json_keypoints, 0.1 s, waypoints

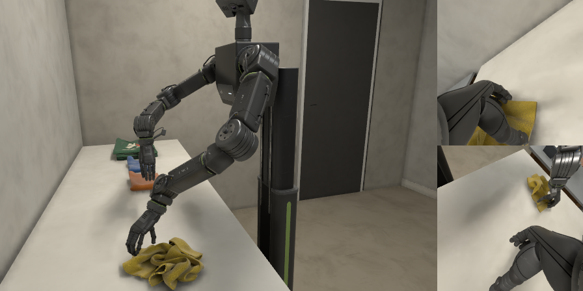R 432 -93 967, 0 -48 -88, 0 88 -48, 80, tips 13 -7 104, 17 86 105, 3 86 105, -11 86 102, -23 82 89. L 496 262 834, -1 0 -100, -90 -44 1, 64, tips 13 -1 104, 18 -77 105, 3 -77 105, -11 -78 102, -23 -77 91. Base. Camera 504 1158 1372, -28 -93 -24, -96 29 -2
{"right": {"points": [431.9, -36.4, 1072.1, 431.5, -137.4, 990.3, 431.9, -49.5, 942.8], "thumb": [12.5, -6.8, 104.3], "index": [17.3, 85.6, 105.4], "middle": [3.0, 85.8, 105.1], "ring": [-10.6, 85.6, 102.5], "little": [-23.1, 82.3, 88.7]}, "left": {"points": [496.9, 262.5, 954.5, 458.6, 243.8, 834.7, 533.7, 280.9, 834.2], "thumb": [12.7, -1.0, 104.2], "index": [17.8, -77.3, 105.5], "middle": [3.3, -77.4, 105.2], "ring": [-11.0, -77.8, 102.2], "little": [-22.6, -76.6, 91.1]}, "base": [0.0, 0.0, 0.000]}

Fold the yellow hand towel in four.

{"right": {"points": [431.6, -36.4, 1072.7, 431.7, -136.5, 989.8, 431.4, -48.6, 943.4], "thumb": [12.6, -5.9, 104.4], "index": [17.3, 85.1, 105.6], "middle": [3.5, 85.8, 105.5], "ring": [-10.5, 84.2, 102.4], "little": [-23.7, 85.0, 86.9]}, "left": {"points": [497.0, 262.6, 940.6, 459.2, 244.6, 820.7, 534.2, 280.8, 820.5], "thumb": [12.2, -1.5, 104.2], "index": [17.8, -77.0, 105.4], "middle": [3.2, -76.7, 105.2], "ring": [-10.9, -77.5, 102.2], "little": [-23.2, -79.3, 89.9]}, "base": [-0.1, 0.7, 0.000]}
